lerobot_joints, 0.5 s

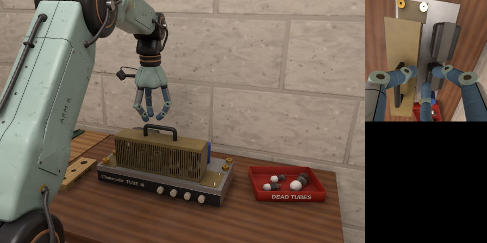R joints -8 26 72 -1 73 30, 552 79 1083, 0 0 -100, 93 -36 0, 26, tips 0 -24 146, 17 10 146, -17 10 146. Torso joints 264. Base. Camera -232 -325 1408, 87 34 -37, 37 -93 0
{"j1.pos": -8.2, "j2.pos": 26.0, "j3.pos": 72.2, "j4.pos": -1.1, "j5.pos": 73.2, "j6.pos": 29.5, "grip.pos": 18, "thumb_x.pos": 0.0, "thumb_y.pos": -23.5, "thumb_z.pos": 146.0, "index_x.pos": 17.3, "index_y.pos": 10.2, "index_z.pos": 145.6, "middle_x.pos": -17.1, "middle_y.pos": 9.7, "middle_z.pos": 146.0, "t1.pos": 264.4, "forward.pos": 0.0, "left.pos": 0.0, "turn_left.pos": 0.0}

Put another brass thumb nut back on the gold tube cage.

{"j1.pos": 0.9, "j2.pos": 25.9, "j3.pos": 71.6, "j4.pos": 0.4, "j5.pos": 73.7, "j6.pos": 65.8, "grip.pos": 19, "thumb_x.pos": 0.0, "thumb_y.pos": -21.5, "thumb_z.pos": 146.1, "index_x.pos": 18.2, "index_y.pos": 10.5, "index_z.pos": 147.0, "middle_x.pos": -18.7, "middle_y.pos": 11.1, "middle_z.pos": 146.4, "t1.pos": 264.5, "forward.pos": 0.2, "left.pos": 0.1, "turn_left.pos": 0.0}
